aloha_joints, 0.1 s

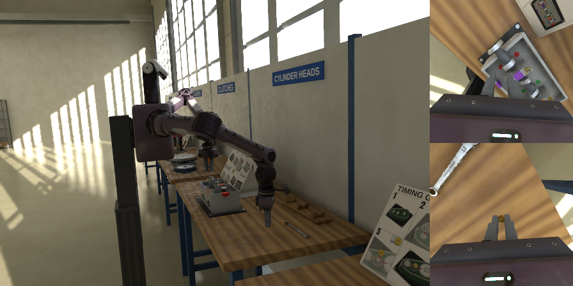R joints 94 68 -123 87 -60 2 -37, 447 -447 67, 1 0 -100, -55 -84 0, 12. L joints 122 35 -130 129 -58 7 -139, 359 144 188, 0 1 -100, 69 -72 0, 22. Torso joints 815. Base. Camera -65 -1566 579, 26 96 -13, 96 -27 -6
[2.126, 0.610, -2.278, 2.258, -1.018, 0.122, -2.430, 0.20, 1.638, 1.193, -2.149, 1.527, -1.046, 0.037, -0.652, 0.11, 0.815, 0.000, 0.000, 0.000]

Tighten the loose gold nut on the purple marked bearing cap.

[2.118, 0.738, -2.260, 2.253, -1.100, 0.119, -2.545, 0.20, 1.696, 1.176, -2.165, 1.702, -1.088, -0.019, -0.840, 0.00, 0.815, 0.000, 0.000, 0.000]
